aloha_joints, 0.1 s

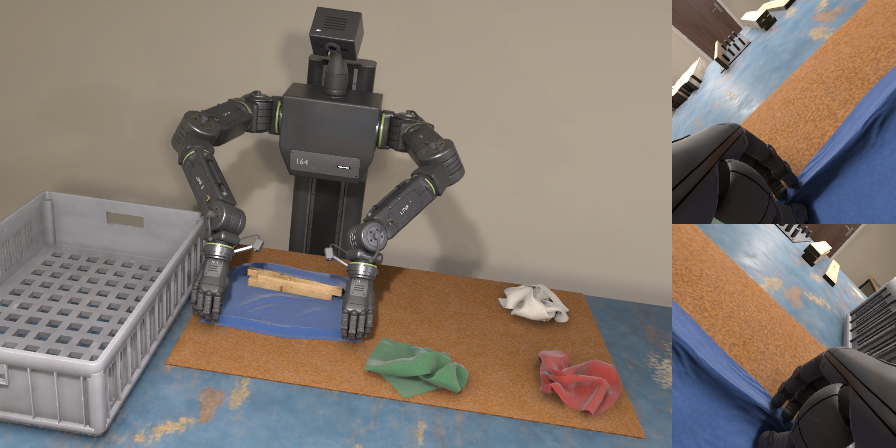R joints 95 20 -119 61 76 -42 55, 704 -140 13, 0 0 -100, 100 0 0, 19, tips 12 23 105, 18 55 106, 3 52 105, -10 49 102, -23 52 92. L joints 97 21 -123 65 76 -41 59, 696 141 13, 0 0 -100, -100 0 0, 12, tips 12 -25 105, 18 -52 106, 3 -50 105, -11 -49 102, -24 -51 92. Torso joints 620. Base. Camera 1905 178 807, -91 -7 -41, -12 99 10
[1.701, 0.361, -2.150, 1.129, 1.327, -0.708, 1.032, 0.15, 0.012, -0.025, 0.105, 0.018, -0.052, 0.106, 0.003, -0.050, 0.105, -0.011, -0.049, 0.102, -0.024, -0.051, 0.092, 1.653, 0.357, -2.069, 1.068, 1.319, -0.733, 0.966, 0.23, 0.012, 0.023, 0.105, 0.018, 0.055, 0.106, 0.003, 0.052, 0.105, -0.010, 0.049, 0.102, -0.023, 0.052, 0.092, 0.620, 0.000, 0.000, 0.000]

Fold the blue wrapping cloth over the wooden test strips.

[1.702, 0.366, -2.154, 1.141, 1.320, -0.710, 1.043, 0.06, 0.012, -0.030, 0.105, 0.018, -0.049, 0.106, 0.003, -0.045, 0.105, -0.011, -0.044, 0.102, -0.024, -0.046, 0.092, 1.653, 0.361, -2.073, 1.080, 1.312, -0.734, 0.977, 0.11, 0.012, 0.029, 0.105, 0.018, 0.049, 0.106, 0.003, 0.048, 0.106, -0.010, 0.044, 0.102, -0.023, 0.046, 0.092, 0.620, 0.000, 0.000, 0.000]
